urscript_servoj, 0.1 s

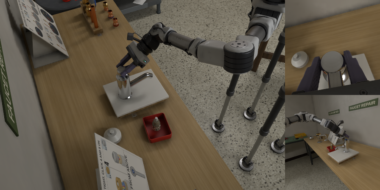R joints -39 103 102 119 141 70 -96, 822 -138 206, 81 -1 -59, -2 -100 0, 41. Torso joints 664. Base. Camera 1055 677 1068, -23 -59 -78, -91 41 -4
servoj([-0.6803, 1.7924, 1.7843, 2.0732, 2.4629, 1.2157, -1.6726])
rq_move(160)
set_torso([0.664])
set_base([0.000, 0.000, 0.0000])

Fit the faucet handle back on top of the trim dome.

servoj([-0.6795, 1.7977, 1.7718, 2.0626, 2.4176, 1.2088, -1.6496])
rq_move(184)
set_torso([0.663])
set_base([0.000, 0.000, -0.0003])
